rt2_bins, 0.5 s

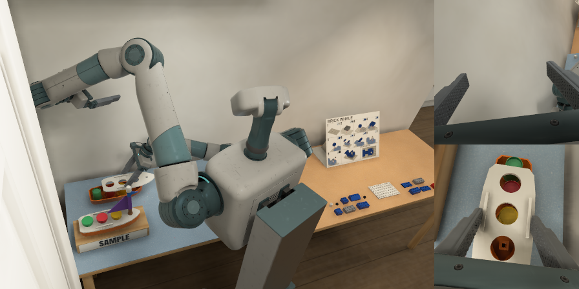R 681 96 106, 19 52 -83, 94 -33 0, 79. L 668 161 640, 31 -91 -27, -90 -18 -41, 128. Camera -400 642 1317, 54 -56 -63, -65 -75 11

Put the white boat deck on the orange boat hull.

0 140 156 114 129 129 129 119 128 129 128 128 128 128 0
